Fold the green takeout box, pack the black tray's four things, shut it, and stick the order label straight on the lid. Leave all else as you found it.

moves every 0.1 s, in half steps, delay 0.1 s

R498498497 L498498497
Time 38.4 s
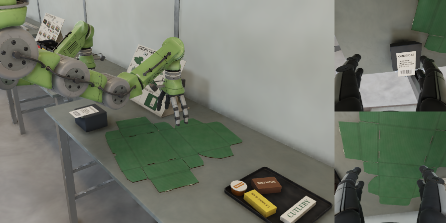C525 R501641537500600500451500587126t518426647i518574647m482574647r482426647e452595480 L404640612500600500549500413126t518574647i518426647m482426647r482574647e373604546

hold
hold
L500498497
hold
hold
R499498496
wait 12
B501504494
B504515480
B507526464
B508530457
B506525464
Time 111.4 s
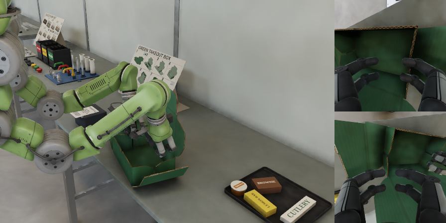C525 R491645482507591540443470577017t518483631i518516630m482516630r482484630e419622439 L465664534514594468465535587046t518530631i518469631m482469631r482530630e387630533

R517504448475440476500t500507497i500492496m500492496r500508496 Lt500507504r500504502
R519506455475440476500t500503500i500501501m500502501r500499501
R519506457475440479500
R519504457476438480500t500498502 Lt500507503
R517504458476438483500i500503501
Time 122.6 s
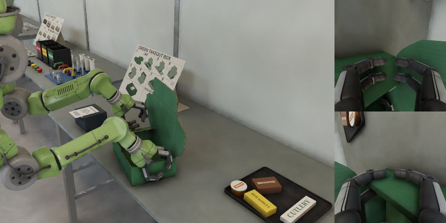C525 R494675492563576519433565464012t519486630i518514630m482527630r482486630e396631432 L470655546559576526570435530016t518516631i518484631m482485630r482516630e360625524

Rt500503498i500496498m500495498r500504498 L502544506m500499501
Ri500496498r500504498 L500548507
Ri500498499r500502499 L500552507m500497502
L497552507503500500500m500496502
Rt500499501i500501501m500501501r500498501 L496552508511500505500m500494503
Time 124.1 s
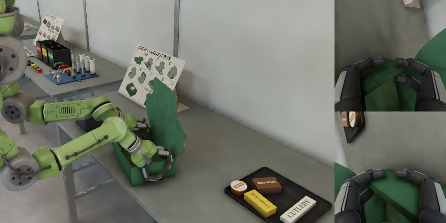C525 R494675492563575518433565464016t519484630i518517631m482517630r482484631e396631432 L470671548551571548577437510016t519516631i518484631m482488630r482516630e361629524

L491538519504498499500m500482506
L491536519m500481506
L491536519
hold
Lm500481505
R500510497505498497500 L490534517504498499500m500480505
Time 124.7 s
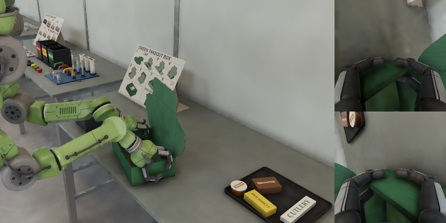C525 R494675492563575518433565464016t519484630i518517631m482516630r482484631e396631432 L470672548552572547577437511017t519516631i518483631m482487631r482516630e361629524

R499482498513498501500i500499499 L493534510484498492500
R495448496517498507500 L497534502466500483500
R477414489506500525500 L498522501474500484500t499500499
R457404481492504540500 L495516503i500501499m500498500
R455412485501520539500 Lm500512496
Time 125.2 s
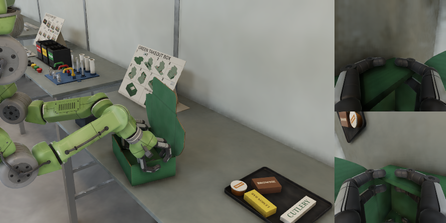C525 R490663491553582522425557468016t519484630i518516630m482516630r482484631e396629432 L470675547557576533572435525017t518516630i518483631m482468636r482516630e358630524

R464432491515540528500 Li500501500m500515495
R473452497524552517500 Lm500513496
R481464501527556510500 Lt501499500
R484470502530558508500
R487472502533558506500
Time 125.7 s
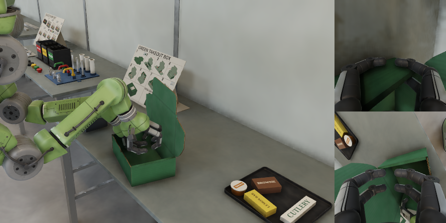C525 R482648489545587520410543510016t519484630i518516630m482516630r482484631e399624434 L470675547556576533572435524015t518516630i518484630m482483631r482516630e358630524

R487474502533556506500 Lt500500501
R488472504533554506500
R487470506535554505500
R490468507538554505500 L496516505i500499500
R490464510538552505500
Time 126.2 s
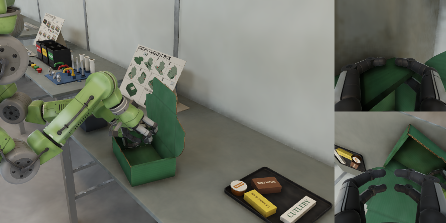C525 R479640490551583522428527564016t519484630i518516630m482516630r482484631e396626432 L470675547556576533573435524015t518516631i518484630m482484631r482516630e358630524

R495456513538550505500
R504442527537544501500
R518426539532536497500 Lt500500499
R530414552521520492500
R538410561514508488500
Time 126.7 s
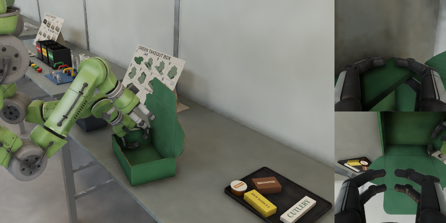C525 R481624496560575526459501591016t519484630i518516630m482516630r482484631e400626435 L470675547556576533573435524016t518516631i518484631m482484631r482516630e358630524

R538412561508502487500
R535422553505500487500e541466552 Le487506499
R523446535503498490500
R511472519 Li500501500
R505490507
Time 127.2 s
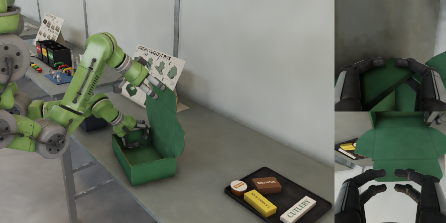C525 R489606509567568529460500592016t519484630i518516630m482516630r482484631e412618450 L470675547556576533573436524016t518516630i518484631m482484631r482516630e358630524

R501498502500500497500 Lt500501500
Lt500501501
hold
Lt500500501
hold
Li500499500
R500502500
hold
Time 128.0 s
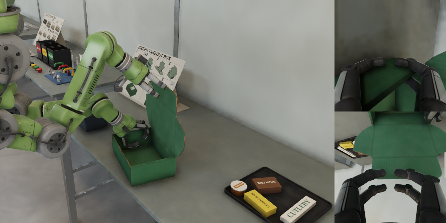C525 R489605509568567530460500592016t519484630i518516630m482516630r482484631e412618450 L470675547556576533573436524016t518516631i518484630m482484631r482516630e358630524

hold
hold
R521500509 Lt500499499
R542500517
R548504520
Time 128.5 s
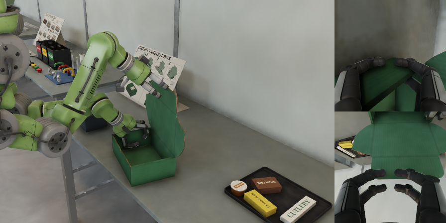C525 R492605510568567530460500592016t519484630i518516630m482516630r482484631e413618451 L470675547556576533572435524016t518516631i518484631m482484631r482516630e358630524

R542512517
R525526512
R515538507501500502500
R517544507499500506500
R527544510
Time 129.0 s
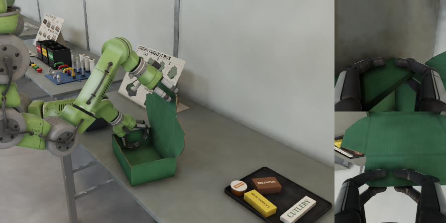C525 R500611514567568530460500592016t519484630i518516630m482516630r482484631e417619454 L470675547556576533573436524016t518516630i518484631m482484631r482516630e358630524

R536550516499500498500i500500501 Li500501500
R544558520503500490500t500499501 Lt500500501i500501501
R553568523507500478500t500498502r500501500
R559564524511500468500i500502502
R557574526512500465500i500501501m500498500 Lt500501500
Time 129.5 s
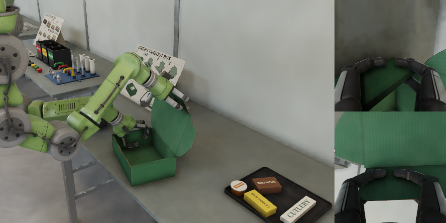C525 R512621519573560532461498592016t519484631i518516631m482518631r482484631e419623454 L470675547556576533572435524015t518516631i518484631m482484631r482516630e358630524

R556576524512500465500t500501500m500497500
R549580521510500469500t500501499 Li500500499
R536572516508500473500i500500499m500497500
R506532505 Li500499499
R477484492499498496500
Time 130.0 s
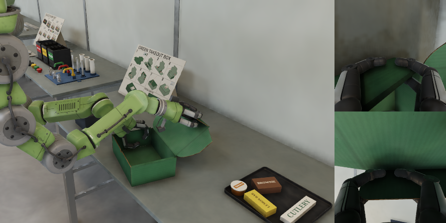C525 R524638524585537536461499592016t519484630i518516631m482516631r482484631e416631450 L470675547556576533573436524016t518517631i518485631m482484631r482516630e358630524

R461446483496498508500
R457436481492500516500 Lt500499499
R461444483487500524500
R465458485484500533500m500500499
R466466487484500536500m500501500
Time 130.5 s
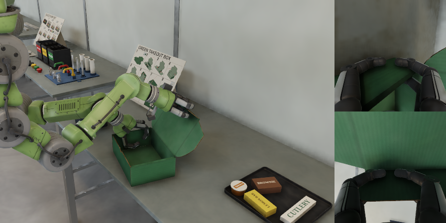C525 R515626520580550534460500592016t519484630i518516630m482515631r482484631e415629450 L470675547556576533573436524016t518516630i518484630m482484631r482516630e358630524

R466464487484500536500
R464462487486500532500
R457458484488500528500m500501500
R446452479493500517500
R435444475
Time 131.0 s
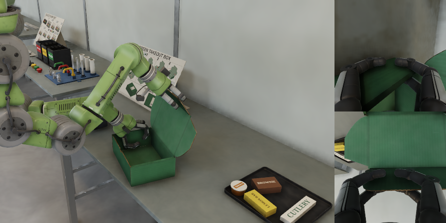C525 R504617515563573527460500592016t519484630i518516630m482516631r482484631e422619456 L470675547556576533573436524016t518516630i518484630m482484631r482516630e358630524

R435446475
R444452476
R460466484
R477480492
R490492497
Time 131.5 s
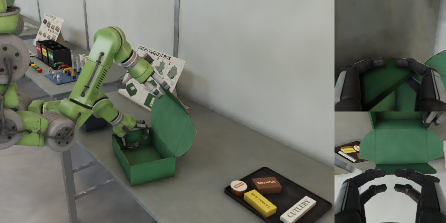C525 R491605510562574527460500592016t519484630i518516630m482516631r482484631e417615454 L470675547556576533573436524016t518516630i518484630m482484631r482516630e358630524

R497496500498500501500
Li500501501
hold
R499500491 L495510503501500494500t500503500i500497500m500497499r500503500
R497502451 L498484501491500491500t500509501i500490500m500492500r500509500
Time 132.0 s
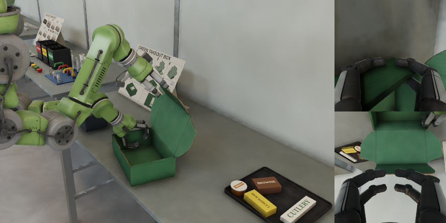C525 R490605509561574526460500592016t519484630i518516630m482516631r482484631e417615454 L470675547556576533573436524015t518516630i518484631m482484631r482516630e358630524

R499506408500502503500 L497452500481502491500t500509501i500487499m500491500r500509500
R511522391498506514500e489500449 L480416492480502509500r500507500e492496499
R527544400497508527500 L457404484479498532500i500497500
R548564415494512536500 L455416495474482536500i500501500
R558576427492516540500 L462442515468464528500
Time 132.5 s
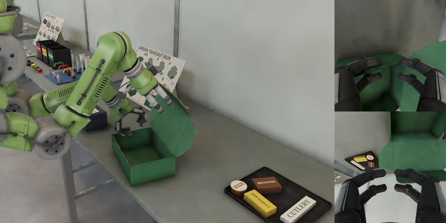C525 R494612487552582523464496593016t519484630i518516630m482516631r482484631e415615445 L464658545547586520578449535037t518525631i518472631m482475631r482525630e360628524

R562578432490518541500 L471468532468452518500
R560578433490518541500 L478484542470444509500
R557576432489518540500 L478490545473440504500
R555578432488518538500 L478492545476440505500
R554578430485518538500 L480492544479440505500
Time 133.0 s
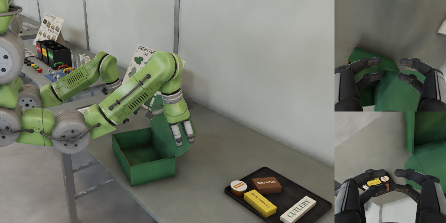C525 R510633469520598509481494598016t519484630i518516630m482516631r482484631e430609444 L457652554531594512555472579035t518525631i518474631m482474631r482525630e369623527

R550574435485518535500 L481492543479440505500
R531546461491512521500 L482492544479438505500
R511516485 L482492544482438506500
L479490547485440506500
L478490545485440506500
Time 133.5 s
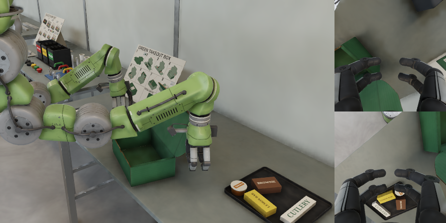C525 R518646458499600501492499600016t519484630i518516630m482516631r482484631e445604443 L453651566520597509504490599035t518525631i518474631m482474631r482525630e374621531

R494496502499500498500 L480492541485442506500
L484494536487450506500
R500500500 L490496524493466505500
L495498513497482502500
L496498505498492501500
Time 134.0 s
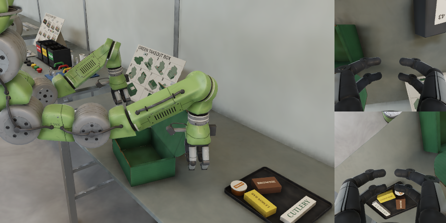C525 R518646458500600500492500600016t519484630i518516630m482516631r482484631e445604443 L448649575513599505463500593035t518525631i518474631m482474631r482525630e379618536

L496498501
hold
hold
hold
hold
hold
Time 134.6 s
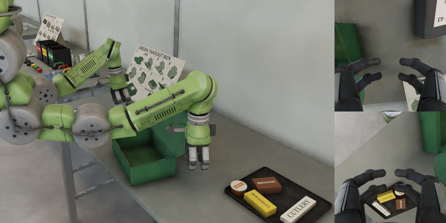C525 R518646458500600500492500600016t519484630i518516630m482516631r482484631e445604443 L448649575513599505461500592035t518525631i518474631m482474631r482525630e379618536

L493496497
hold
hold
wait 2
Rt500498502i500501502m500502502r500498502
Rt500487510i500512510m500512510r500487510
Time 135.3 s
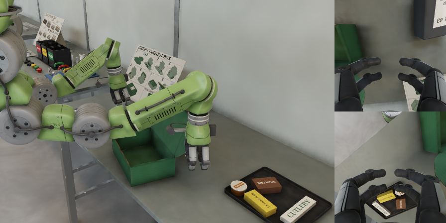C525 R518646458500600500492500600016t519484630i518516630m482516631r482484631e445604443 L448649575513599505461500592035t518525631i518474631m482474631r482525630e379618536

Rt500470517i500533518m500533518r500467518
Rt500451514i500544515m500544515r500456515
Rt500456506i500541506m500541506r500460506
Ri500528499m500529498r500471498
Rt500489498i500515498
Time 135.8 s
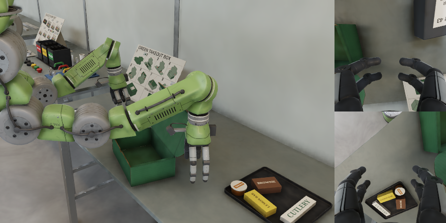C525 R518646458500600500492500600115t519432648i518563649m482564649r482437649e445604443 L448649575513599505461500592035t518525631i518474631m482474631r482525630e379618536

hold
hold
Rm500501500
Lt500502501i500499502m500499502r500502502
Lt500510508i500490509m500490509r500511509
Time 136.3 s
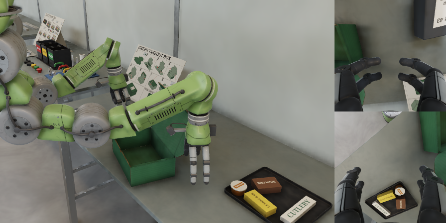C525 R518646458500600500492500600126t519426647i518574647m482574646r482426646e445604443 L448649575513599505461500592035t518525631i518474631m482474631r482525631e379618536

Lt500527516i500473516m500472516r500528516
Lt500536515i500460514m500459514r500540514
Lt500534507i500464507m500464507r500536507
Lt500522500i500478500m500478500r500522500
Lt500512498
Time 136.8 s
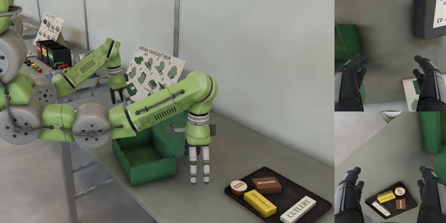C525 R518646458500600500492500600126t519426647i518574647m482574646r482426646e445604443 L448649575513599505461500592119t518566648i518431648m482430648r482569648e379618536

hold
hold
Rt500505500i500495500m500495500r500505500 L493500539501518504500t500491500i500505500m500505500r500495500
Rt500511500i500489500m500489500r500511500 L488500580501538512500t500487500i500511500m500510500r500489500
Rt500512500i500489500m500488500r500512500 L484498599499546513500t500488500i500512500m500511500r500488500
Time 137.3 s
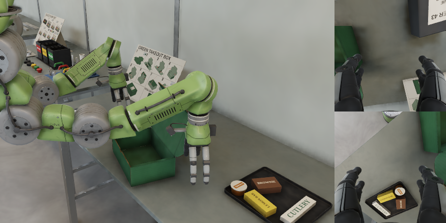C525 R518646458500600500492500600125t519429647i518571647m482571647r482429647e445604443 L447649580511599504469499595123t518569647i518430647m482429647r482571647e380617537

R498498501t500510500i500490499m500489500r500511500 L483498598498544511500t500492500i500511500m500510500r500489500
Rt500507500i500490500m500489500r500511500 L484498592498542511500t500494500i500511500m500510500r500489500
Rt500505500i500490500m500489500r500512500 L485496579500538510500i500511500m500510500r500489500
Rt500505500i500489500m500489500r500512500 L489496554500526507500t500495500i500511500m500510500r500489500
Rt500506500i500489500m500489500r500512500 L494498529500514503500t500494500i500511500m500510500r500489500
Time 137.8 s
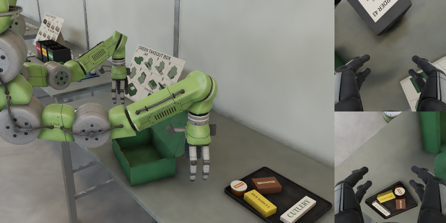C525 R518645458500600500492500600094t519443647i518554647m482553647r482448647e445604443 L443649603501600500506500600092t518556647i518448647m482446647r482552647e388607551

Rt500507500i500489500m500490500r500505500 L495498511t500493500i500511500m500510500r500488500
Rt500508500i500496500m500495500r500505500 L498496501503502500500t500492500i500512500m500510500r500488500
Rt500509500i500496500m500496500r500504500 L499498498t500492500i500512500m500511500r500488500
Rt500505500i500500499m500499500r500501500 Lt500491500i500512500m500511500r500488500
Rt500504500i500486499m500486499r500512499 Lt500492500i500505500m500512500r500495500
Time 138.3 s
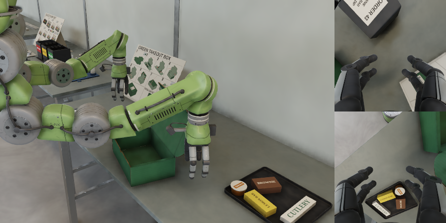C525 R518645458500600500492500600072t519455647i518543647m482542647r482458647e445604443 L442649606500600500510500599064t518545647i518465647m482461647r482535647e389606554

Rt500499500i500498500m500499500r500501500 Lt500490500i500505500m500505500r500495500
Rt500501500i500499500m500499500r500501500 Lt500488500i500503500m500506500r500497500
Rt500503499i500505500m500505500r500496500 L494498499t500497499i500507498m500507498r500493498 B501499500
Rm500503500 L492498499t500488497i500521494m500523494r500479494 B502499500
Rt500502500 L490498500t500496500i500501500m500501500r500499500 B504498500
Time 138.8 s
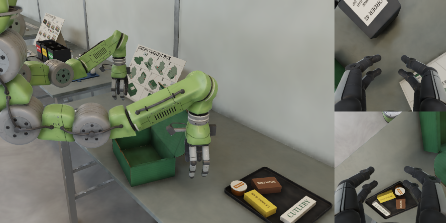C525 R518645458500600500492500600065t519458647i518540647m482539647r482460647e445604443 L442649606500600500510500599042t518532646i518474646m482473646r482526646e389606553

L490498500t500491499i500507499m500507499r500493499 B505498500
L487500499t500502501i500490503m500490502r500511503 B506497500
L484500499m500493501 B507497500
L480498499 B508496500
L478496501r500503500 B509495500
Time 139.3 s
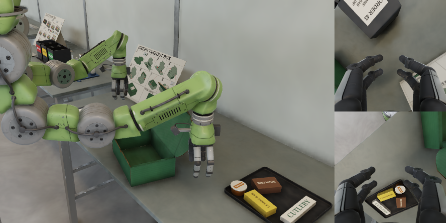C525 R521645458500600500492500600065t519459647i518541646m482541647r482459646e448604443 L442649606500600500510500599037t518527646i518475647m482474646r482526647e390606552

L476498500r500501500 B510495500
L474500498i500499500 B511495501
L473500500 B512494501
L470500502 B512493500
L468498500 B513493500
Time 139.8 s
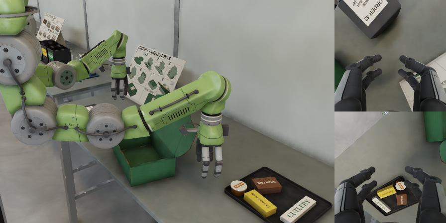C525 R528645458500600500492500600065t519459647i518541646m482541647r482459646e454604442 L442649606500600500510500600039t518528646i518472647m482472646r482528647e393607550

L468498500 B514494500
L467498501 B514493500
L467500501 B514493500
L466498500 B515492501
L466498500 B516493501
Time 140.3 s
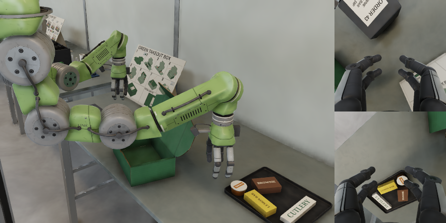C525 R536645457500600500492500600065t519459647i518541646m482541647r482459646e462604442 L442649606500600500510500600039t518528646i518472647m482472646r482528647e396607548

L464500501 B516492500
L464498501 B516492500
L464498501 B516492500
L463498499 B515493500
L464500501 B515492500
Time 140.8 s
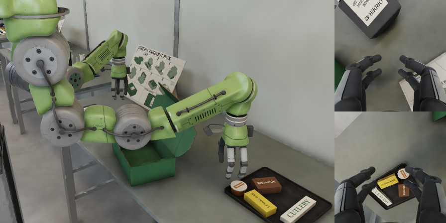C525 R545645457500600500491500600065t519459647i518541646m482541647r482459646e472604441 L442649606500600500510500600039t518528646i518472647m482472646r482528647e401608544

L464500501 B515492501
L466498500 B515493501
L468498500 B514493500
L470500502 B514493500
L468500500 B514493500
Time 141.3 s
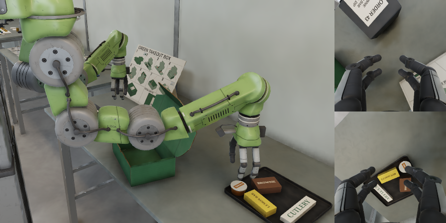C525 R554645456500600500491500600065t519459647i518541646m482541647r482459646e480604441 L442649606500600500510500600039t518528646i518472647m482472646r482528647e405608541

L470498499 B513494500
L471498501 B512494500
L474498501 B511495500
L476500500 B510495500
L478500501 B509495500
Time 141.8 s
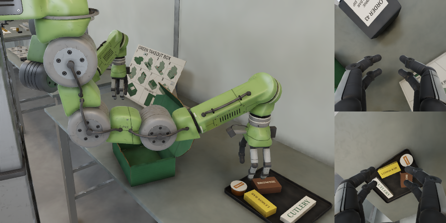C525 R561645456500600500491500600065t519459647i518541646m482541647r482459646e488604440 L442649606500600500510500600039t518528646i518472647m482472646r482528647e410607539

L481498501 B508496501
L483498500 B507497501
L484500499 B506497500
L487500499 B505497500
L490498500 B504498500
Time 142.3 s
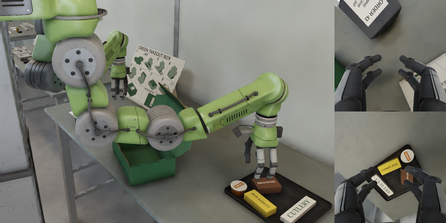C525 R565645456500600500491500600065t519459647i518541646m482541647r482459646e492604440 L442649606500600500510500600039t518528646i518472647m482472646r482528647e413607538

L493498500
L494500499 B501499500
hold
hold
L499498498
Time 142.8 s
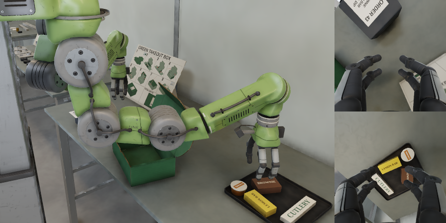C525 R566645456500600500491500600065t519459647i518541646m482541647r482459646e494604440 L442649606500600500509500600039t518528646i518472647m482472646r482528647e414607537

hold
hold
R500504497500472500500
R502510499500446500500
R503514498500434500500
R503514498500432500500
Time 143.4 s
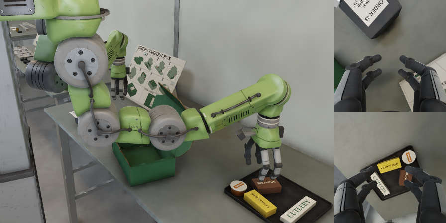C525 R567647456500600500473500596065t519459647i518541646m482541647r482459646e494604440 L442649606499600500510500600039t518528646i518472647m482472646r482528647e414607537

R503512498500432500500
R503512498500434500500
R503512498502434499500
R503514498500434497500
R503514498499434498500
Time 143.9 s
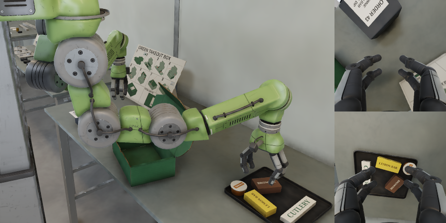C525 R568650456499600500422499563065t519459647i518541646m482541647r482459646e494603440 L442649606499600500509500600039t518528646i518472647m482472646r482528647e414607537

R502512499500432500500
R503512498500432500500
R503514498500434500500
R503514498500434500500
R503512498502434499500
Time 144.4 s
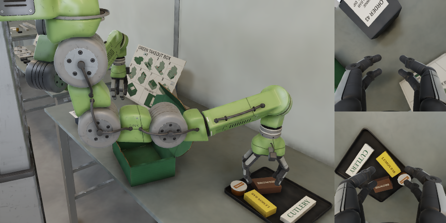C525 R569654455499600500400499506065t519459647i518541646m482541647r482459646e495602440 L442649606499600500509500600039t518528646i518472647m482472646r482528647e414607537

R502510496502438499500
R502510499499446498500
R502506499499462498500
R500502500500480500500
R499500498500492500500
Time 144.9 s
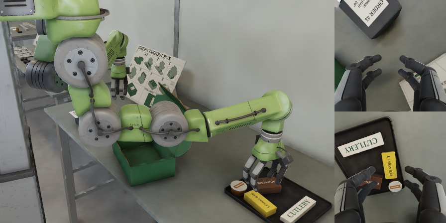C525 R570657455500600500410500457065t519459647i518541646m482541647r482459646e495601440 L442649606499600500509500600039t518528646i518472647m482472646r482528647e414607537

hold
hold
hold
hold
R499532498502504499500
R499564498502506499500
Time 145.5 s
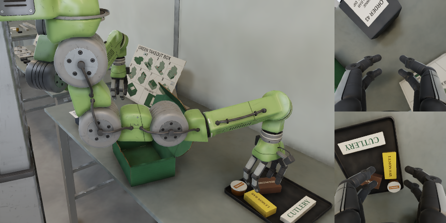C525 R571658455500600500411500454065t519459647i518541646m482541647r482459646e495601440 L442649606499600500509500600039t518528646i518472647m482472646r482528647e414607537

R496574498
R499560498
R499546498
R497532500
R497518500
